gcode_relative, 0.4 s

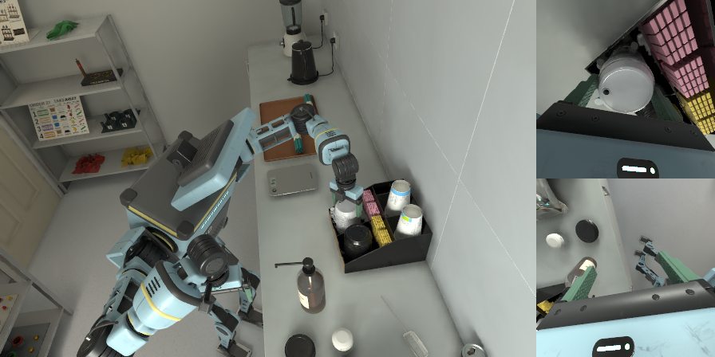R 381 -277 307, -1 0 -100, -86 -51 1, 109. L 526 276 121, 4 0 -100, 95 -32 4, 91. Base. Camera 793 -577 1165, -41 59 -69, 89 44 -15

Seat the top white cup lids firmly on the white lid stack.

T2 G91 G1 X1.9 Y-0.3 Z2.9 A0.1 B1.8 C0.1 S90.6
